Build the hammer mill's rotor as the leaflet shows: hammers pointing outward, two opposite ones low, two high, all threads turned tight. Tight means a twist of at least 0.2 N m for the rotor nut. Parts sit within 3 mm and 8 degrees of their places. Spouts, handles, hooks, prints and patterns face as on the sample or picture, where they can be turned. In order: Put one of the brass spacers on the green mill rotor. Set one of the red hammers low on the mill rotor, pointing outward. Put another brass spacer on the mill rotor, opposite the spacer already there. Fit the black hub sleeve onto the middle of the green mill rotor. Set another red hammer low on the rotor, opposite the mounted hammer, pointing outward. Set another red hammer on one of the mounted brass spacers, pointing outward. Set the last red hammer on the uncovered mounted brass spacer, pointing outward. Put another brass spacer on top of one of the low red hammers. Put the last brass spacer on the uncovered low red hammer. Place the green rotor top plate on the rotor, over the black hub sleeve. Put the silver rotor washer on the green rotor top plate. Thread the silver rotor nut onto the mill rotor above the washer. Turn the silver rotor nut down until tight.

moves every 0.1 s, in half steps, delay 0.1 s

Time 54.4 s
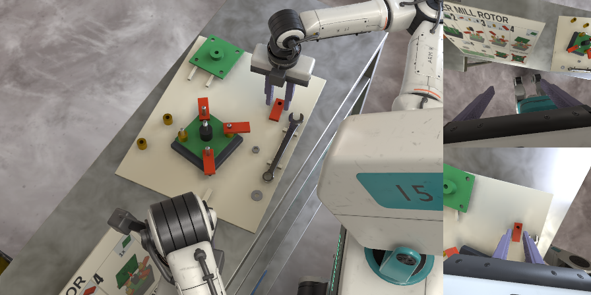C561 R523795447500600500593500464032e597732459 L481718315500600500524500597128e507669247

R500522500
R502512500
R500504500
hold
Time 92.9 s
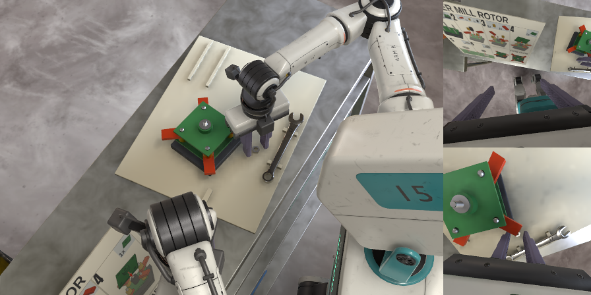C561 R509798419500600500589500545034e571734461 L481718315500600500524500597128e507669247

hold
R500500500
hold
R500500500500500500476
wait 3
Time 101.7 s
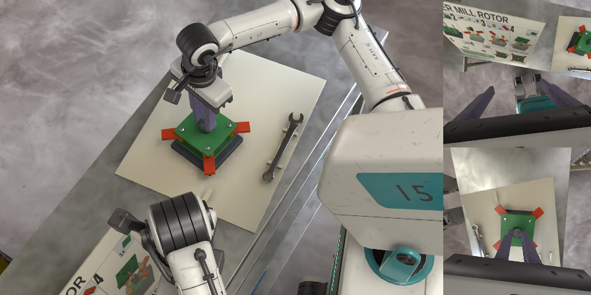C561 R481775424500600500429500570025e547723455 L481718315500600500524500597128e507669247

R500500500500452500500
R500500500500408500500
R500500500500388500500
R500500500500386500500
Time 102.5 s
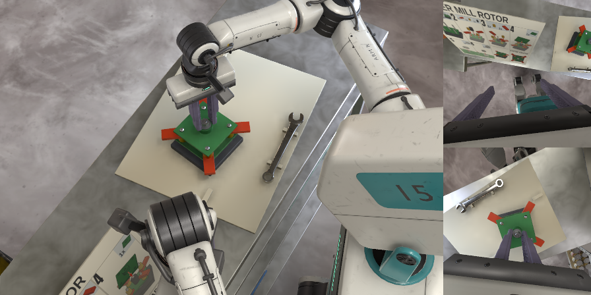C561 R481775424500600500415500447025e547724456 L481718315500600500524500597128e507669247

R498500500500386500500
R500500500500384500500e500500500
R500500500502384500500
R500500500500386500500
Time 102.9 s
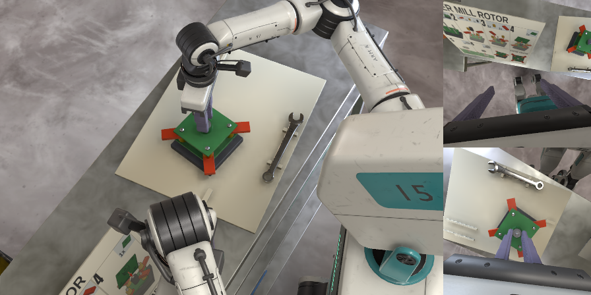C561 R481775424500600500486500401025e547725456 L481718315500600500524500597128e507669247

R500500500500386500500
R500500500500384502500e502496500
R500500500500384500500
R500498500500386500500
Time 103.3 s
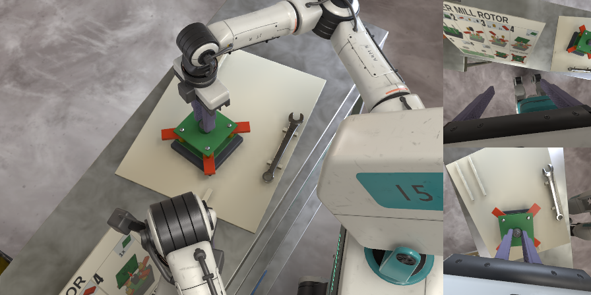C561 R481775424500600500567500426025e547725456 L481718315500600500524500597128e507669247

R500500500500386500500
R500500500500384500500
R500500500500384500500
R500500500500384500500
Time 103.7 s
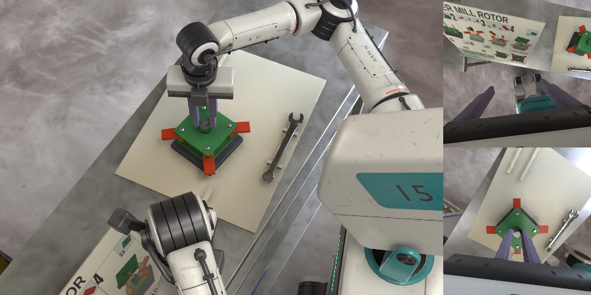C561 R481775424500600500600500503025e546726455 L481718315500600500524500597128e507669247

R500500500500386500500e500498500
R500500500502386500500
R500500500502384500500
R500500500500392500500
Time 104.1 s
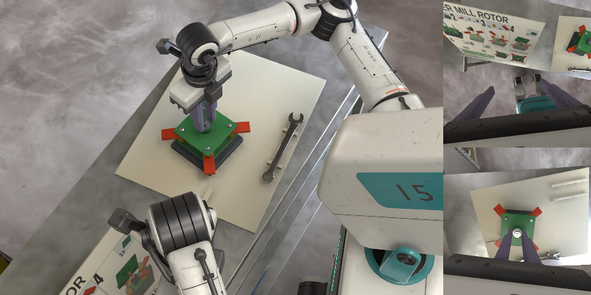C561 R481775424500600500562500579025e546727455 L481718315500600500524500597128e507669247

R500500500500434500500
R500500502500478500500
R500500500
R500500500500500500500
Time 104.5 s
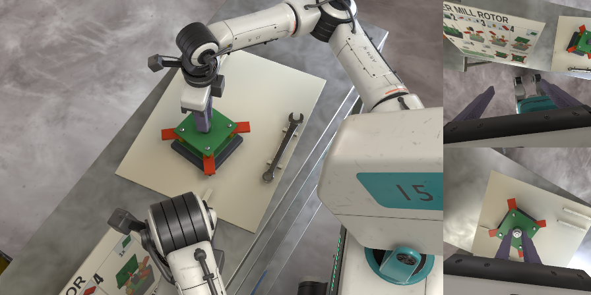C561 R481775424500600500525500597025e546728455 L481718315500600500524500597128e507669247

hold
R500500500500500500484
hold
hold
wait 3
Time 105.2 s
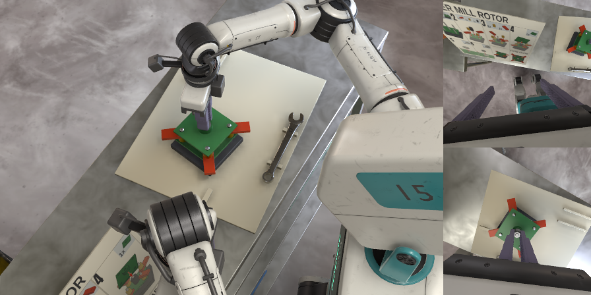C561 R481775424500600500525500597015e546728455 L481718315500600500524500597128e507669247

R500500500500508500500
R500500500500548500500
R500500500500592500504
R500500500500612500500e502494500
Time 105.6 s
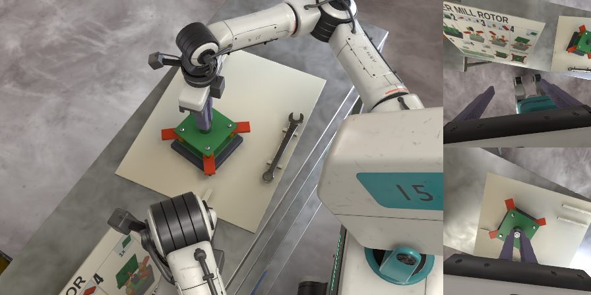C561 R481775424500600500540500592015e546728455 L481718315500600500524500597128e507669247

R500500500500614500500
R500500500500614500500
R500500500500616500500
R500500500500616500500e502492500
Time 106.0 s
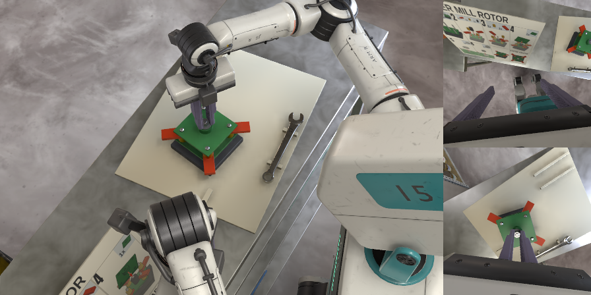C561 R481775424500600500595500530015e546727455 L481718315500600500524500597128e507669247

R500500500500614500500
R500500500500614500500
R500500500500616500500
R498500500500616500500
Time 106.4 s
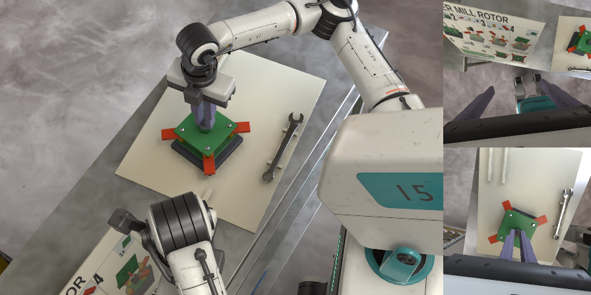C561 R481775424500600500584500446015e546726455 L481718315500600500524500597128e507669247

R498500500500616500500e502494500
R498500500500616502500
R498500500500614502500
R498500500500614500500
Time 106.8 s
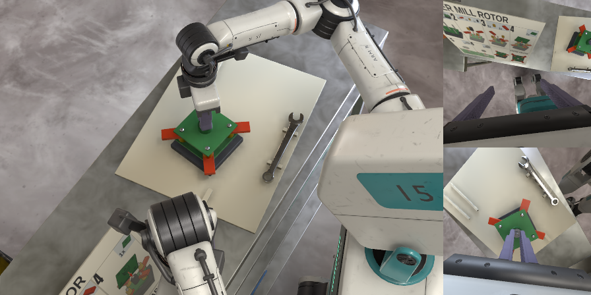C561 R481775424500600500512500401015e547725455 L481718315500600500524500597128e507669247

R498500500500616500500
R498500500500616500500e502494500
R498500500500614500500
R500500500500614500500
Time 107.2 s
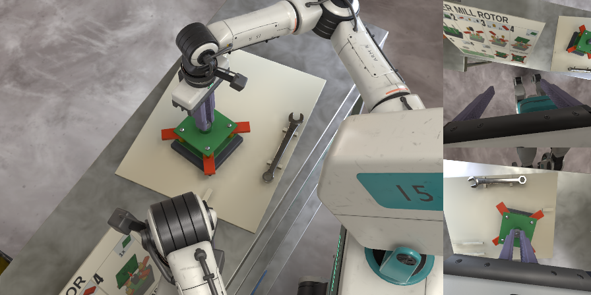C561 R481776424500600500432500427015e547725455 L481718315500600500524500597128e507669247

R500500500500616500500
R500500500500616500500e504490500
R500500500500614500500
R500500500500614500500
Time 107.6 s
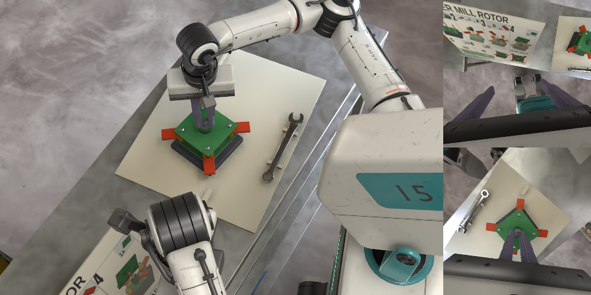C561 R481776424500600500400500505015e547724456 L481718315500600500524500597128e507669247

R500500500500608500500
R500500500500568500500
R500500500500524500500
hold
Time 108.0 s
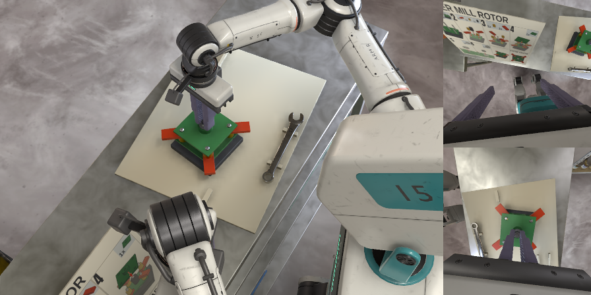C561 R481776424500600500428500569015e547723455 L481718315500600500524500597128e507669247

hold
R500500500500500500510
hold
hold
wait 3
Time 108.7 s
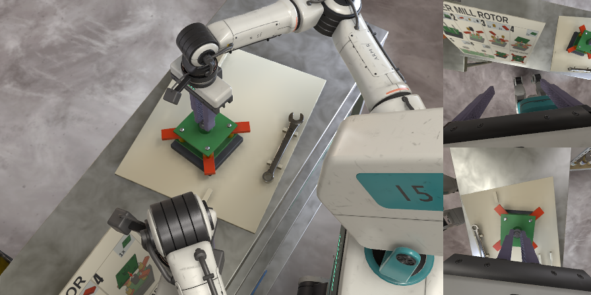C561 R481776424500600500429500571025e547723455 L481718315500600500524500597128e507669247

R500500500500492500500
R500500500500450500500
R500500500500408500500
R500500500500390500500e500498500
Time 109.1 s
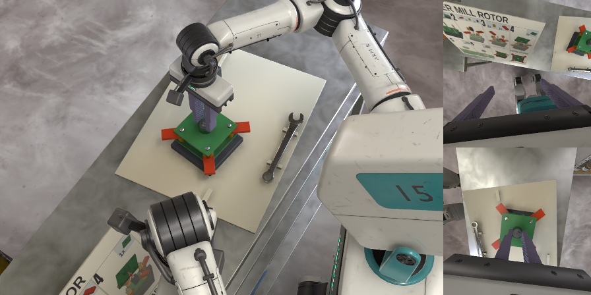C561 R481776424500600500419500558025e547723455 L481718315500600500524500597128e507669247

R500500500500386500500
R500500500500384500500
R500500500500384502500
R500500500500384502500
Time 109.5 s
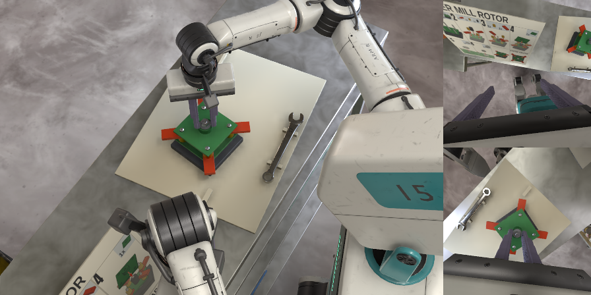C561 R481776424500600500403500477025e547724455 L481718315500600500524500597128e507669247

R500500500502386500500
R500500500502386500500e500500500
R500500500500384500500
R500500500500384500500
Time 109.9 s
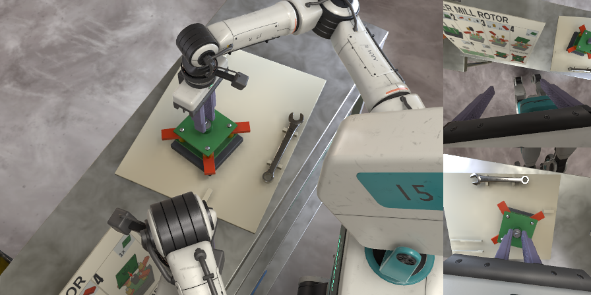C561 R481776424500600500455500411025e547725456 L481718315500600500524500597128e507669247

R500500500500386500500
R500500500500386500500
R500500500500384500500e502496500
R500500500500384500500
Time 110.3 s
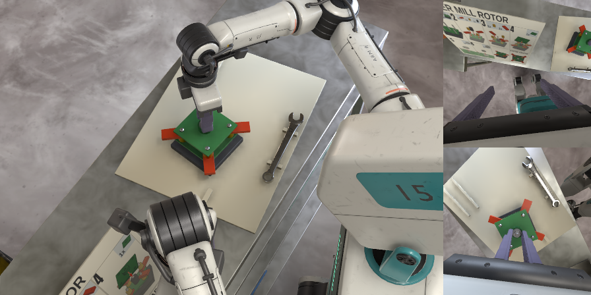C561 R481776424500600500539500408025e547726456 L481718315500600500524500597128e507669247

R500498500500386500500
R500500500500386500500
R500500500500384500500
R500500500500384500500
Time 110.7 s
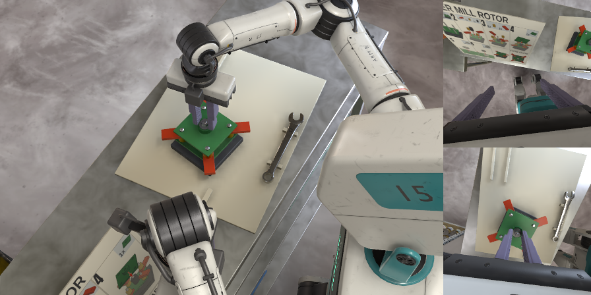C561 R481775424500600500596500471025e547726456 L481718315500600500524500597128e507669247

R500502500500386500500
R500500500500386500500e500498500
R500500500502384500500
R500500502502384500500
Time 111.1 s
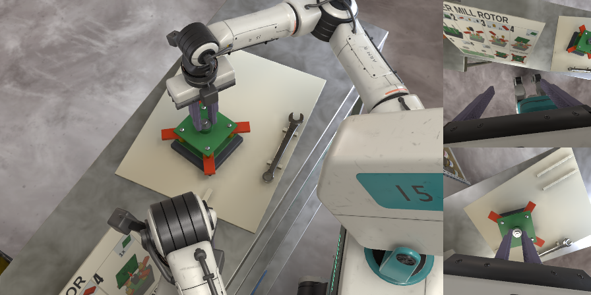C561 R481776424500600499584500555025e546727456 L481718315500600500524500597128e507669247

R500500500500394500500
R500500500500434500500
R500500500500476500500
hold
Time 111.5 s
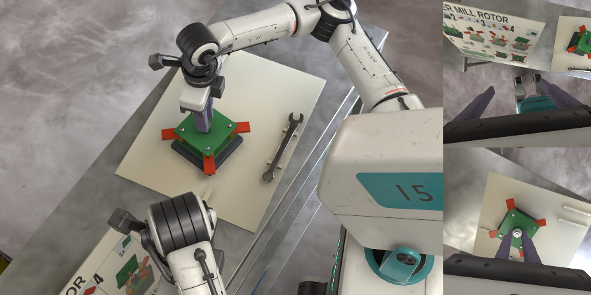C561 R481776424500600500527500596025e546728455 L481718315500600500524500597128e507669247

hold
R500500500500500500484
hold
hold
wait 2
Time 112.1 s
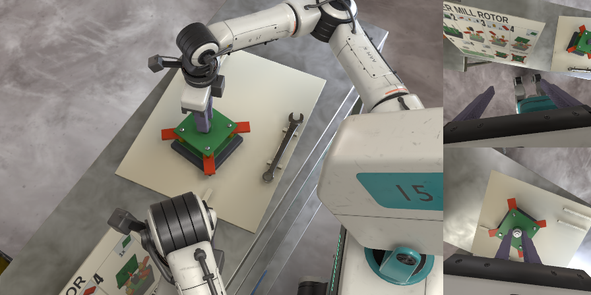C561 R481776424500600500525500597017e546728455 L481718315500600500524500597128e507669247

hold
R500500500500510500500
R500500500500550500500
R500500500500592500504e502492500
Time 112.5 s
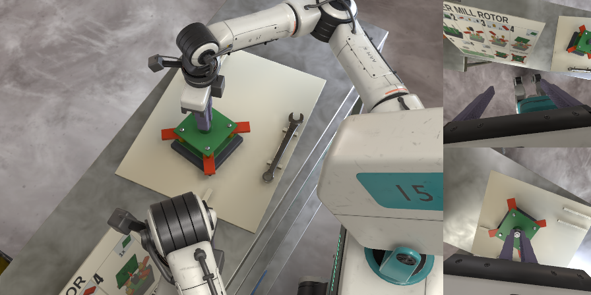C561 R481776424500600500528500596015e546728455 L481718315500600500524500597128e507669247

R500500500500610500500
R500500500500614500500
R500500500500614500500
R500500500500616500500
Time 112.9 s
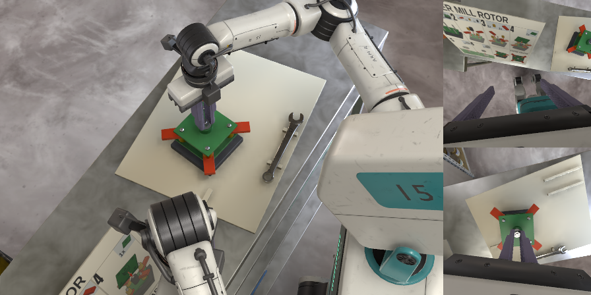C561 R481776424500600500587500550015e546727455 L481718315500600500524500597128e507669247

R500500500500616500500
R500500500500614500500e502494500
R500500500500614500500
R500500500500616502500
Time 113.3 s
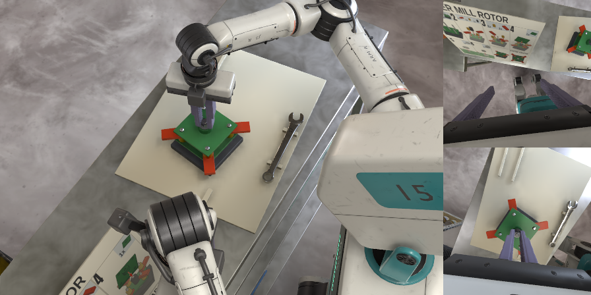C561 R481776424500600500594500466015e546726455 L481718315500600500524500597128e507669247

R500500500500616502500
R500500500500614500500e502492500
R500500500500614500500
R500500500500616500500
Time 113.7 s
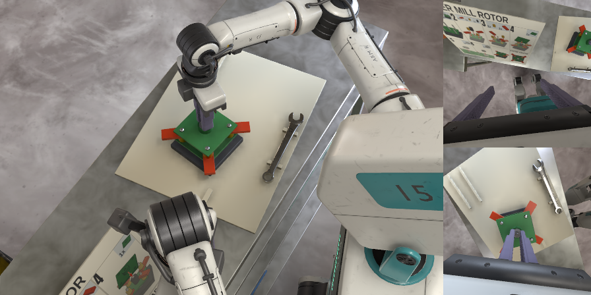C561 R481776424500600500534500406015e547725456 L481718315500600500524500597128e507669247

R500500500500616500500
R500500500500616500500
R500500500500614500500e502494500
R500500500500614500500
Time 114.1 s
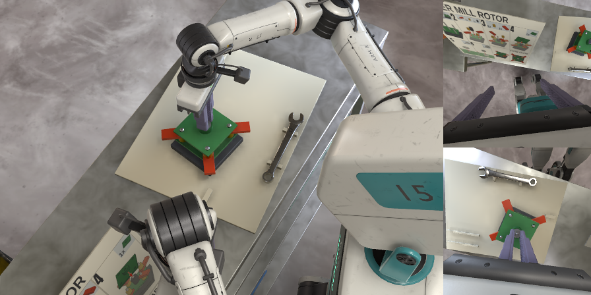C561 R481776424500600500450500414015e547725456 L481718315500600500524500597128e507669247

R500500500500616500500
R500500500500616500500
R500500500500616500500e502494500
R500500500500614500500
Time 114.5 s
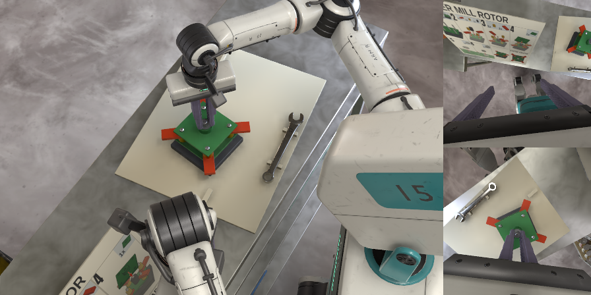C561 R481776424500600500401500483015e547724456 L481718315500600500524500597128e507669247

R500500500500614500500
R500500500500608500500
R500500500500568500500
hold
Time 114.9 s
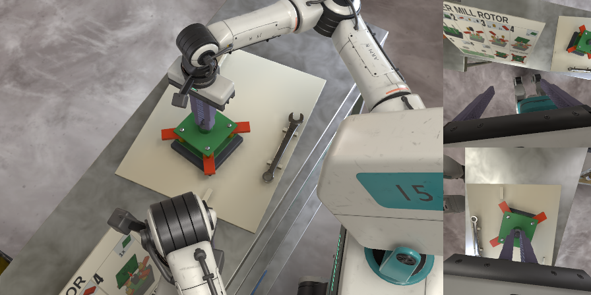C561 R481776424500600500422500563015e547724455 L481718315500600500524500597128e507669247

hold
hold
R500500500500500500510
hold
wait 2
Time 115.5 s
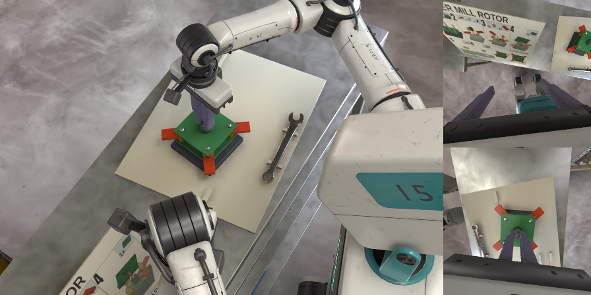C561 R481776424500600500429500570015e547724455 L481718315500600500524500597128e507669247

hold
hold
R500500500500474500500e502494500
R500500500500428500500
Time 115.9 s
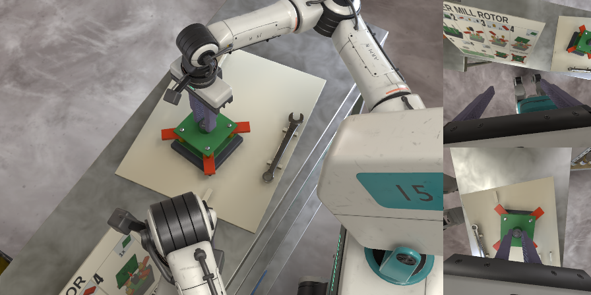C561 R481776424500600500427500569025e547724455 L481718315500600500524500597128e507669247

R500500500500396500500
R500500500500386500500
R500500500500384500500
R500500500500386500500
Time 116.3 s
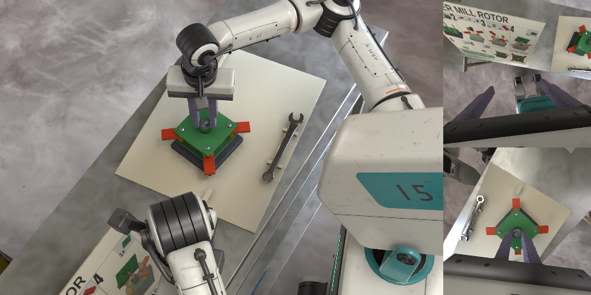C561 R481776424500600500400500499025e547724456 L481718315500600500524500597128e507669247

R500500500500386500500e502496500
R500500500500384500500
R500498500500384502500
R500500500500386500500
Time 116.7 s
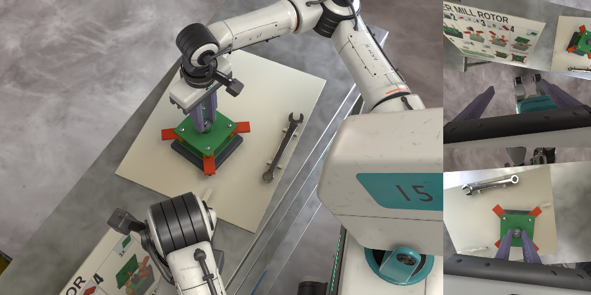C561 R481776424500600500437500423025e547724455 L481718315500600500524500597128e507669247

R500500500500386500500
R500500500500384500500
R500500500500384500500
R500500500500386500500e500500500
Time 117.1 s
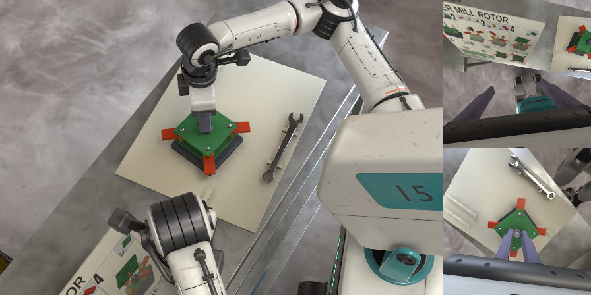C561 R481776424500600500519500402025e547726456 L481718315500600500524500597128e507669247

R500500500500386500500
R500500500500384500500
R500500500500384500500
R500500500500386500500
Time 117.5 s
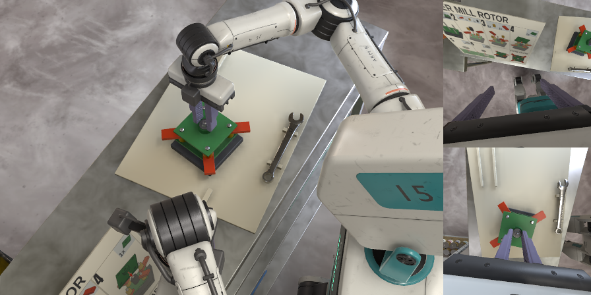C561 R481776424500600500587500451025e547726456 L481718315500600500524500597128e507669247

R500500500500386500500e500500500
R500500500500384500500
R500500500500384500500
R500500500500384500500
